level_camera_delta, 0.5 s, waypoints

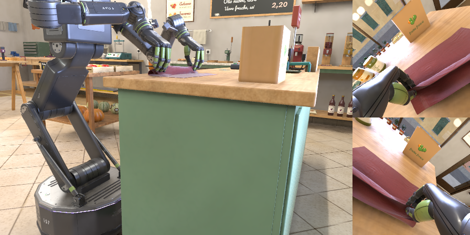R -55 41 960, 1 100 0, 85 -1 -52, 0, tips 16 40 124, 22 54 125, 4 52 125, -13 47 122, -28 49 110. L 75 42 1161, 2 100 0, -85 1 52, 0, tips 15 -39 124, 21 -54 126, 4 -53 124, -13 -48 122, -28 -50 110. Camera 948, 1 23 97, 100 -2 0

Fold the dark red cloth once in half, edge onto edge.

R509472495495500492500t500509497i499493497m500498499l500500500 L509471495495500492500t501489496i499508497m500501500l500499500
